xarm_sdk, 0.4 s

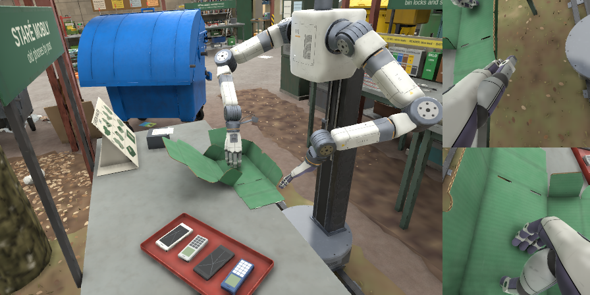R 441 -14 825, -8 -21 -97, 35 91 -22, 52, tips 15 14 125, 21 80 125, 4 81 125, -13 81 122, -28 83 109. L 296 340 840, -13 25 -96, -46 85 28, 29, tips 55 -104 74, 27 -143 97, 5 -154 102, -18 -144 97, -40 -121 88. Base. Camera 866 1116 1499, -26 -85 -45, -94 32 -6
right.set_servo_cartesian([440.7, -14.0, 824.7, -167.1, -0.2, 158.6])
right.set_gripper_position(458)
right.move_thumb(14.8, 13.6, 124.5)
right.move_index(21.0, 79.9, 125.4)
right.move_middle(4.0, 80.7, 125.2)
right.move_ring(-12.6, 81.2, 121.7)
right.move_little(-27.6, 83.0, 108.9)
left.set_servo_cartesian([296.3, 340.1, 839.7, 163.8, 0.3, -151.8])
left.set_gripper_position(260)
left.move_thumb(55.1, -104.1, 74.1)
left.move_index(26.7, -143.1, 97.2)
left.move_middle(4.7, -153.8, 102.0)
left.move_ring(-17.9, -144.4, 97.4)
left.move_little(-39.6, -120.6, 88.2)
base.move(0.0, 0.0, 0.0)

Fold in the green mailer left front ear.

right.set_servo_cartesian([438.7, -18.3, 818.0, -165.7, -0.1, 158.7])
right.set_gripper_position(481)
right.move_thumb(14.7, 12.8, 124.7)
right.move_index(21.9, 84.8, 125.6)
right.move_middle(4.0, 81.1, 125.2)
right.move_ring(-12.6, 81.1, 121.7)
right.move_little(-27.4, 83.1, 109.2)
left.set_servo_cartesian([254.4, 282.1, 827.6, 163.8, 0.2, -148.1])
left.set_gripper_position(261)
left.move_thumb(55.1, -104.1, 74.2)
left.move_middle(4.7, -153.9, 102.2)
left.move_little(-40.1, -122.8, 85.2)
